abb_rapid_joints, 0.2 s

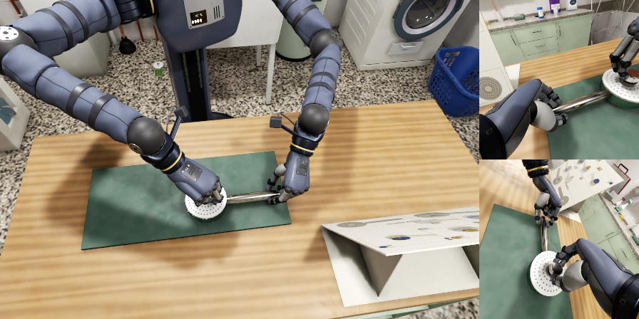R joints 111 55 -123 96 101 -37 -1, 592 -247 76, 0 0 -100, 80 60 0, 21, tips 15 28 124, 24 64 126, 6 64 125, -10 43 56, -22 42 51. L joints 68 11 -69 65 69 -49 35, 653 -90 28, -18 -46 -87, -93 36 0, 10, tips 15 -30 124, 15 -66 125, 6 -44 68, -10 -40 60, -21 -40 54. Torso joints 669. Camera 920 -353 747, -47 29 -84, 50 87 2
T_ROB_R: MoveAbsJ [111.2,54.5,-122.8,96.0,101.4,-36.7,-0.6], vmax, fine, tool0;
T_ROB_R: g_MoveTo 21.4;
T_ROB_R: Set_thumb [14.7,27.6,124.3];
T_ROB_R: Set_index [23.7,64.1,126.0];
T_ROB_R: Set_middle [5.9,63.9,124.9];
T_ROB_R: Set_ring [-10.4,43.3,55.5];
T_ROB_R: Set_little [-22.1,42.2,50.7];
T_ROB_L: MoveAbsJ [67.9,11.1,-68.9,64.6,69.4,-48.9,35.1], vmax, fine, tool0;
T_ROB_L: g_MoveTo 10.3;
T_ROB_L: Set_thumb [15.3,-29.6,124.1];
T_ROB_L: Set_index [15.3,-66.2,125.2];
T_ROB_L: Set_middle [6.4,-43.7,67.7];
T_ROB_L: Set_ring [-9.8,-39.9,59.5];
T_ROB_L: Set_little [-21.3,-39.8,53.8];
Set_torso [669.3];

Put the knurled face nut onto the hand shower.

T_ROB_R: MoveAbsJ [112.3,54.4,-123.4,101.7,80.1,-39.6,32.9], vmax, fine, tool0;
T_ROB_R: g_MoveTo 6.7;
T_ROB_R: Set_thumb [17.7,42.6,120.7];
T_ROB_R: Set_index [21.9,53.1,122.8];
T_ROB_R: Set_middle [5.6,58.9,123.4];
T_ROB_R: Set_ring [-10.7,43.6,55.4];
T_ROB_R: Set_little [-21.6,42.2,50.6];
T_ROB_L: MoveAbsJ [67.9,11.1,-68.9,64.6,69.3,-48.9,35.2], vmax, fine, tool0;
T_ROB_L: g_MoveTo 0.0;
T_ROB_L: Set_thumb [16.7,-44.3,119.4];
T_ROB_L: Set_index [17.1,-51.0,120.4];
T_ROB_L: Set_middle [6.4,-43.6,65.6];
T_ROB_L: Set_ring [-9.8,-41.1,57.4];
T_ROB_L: Set_little [-21.1,-40.5,52.0];
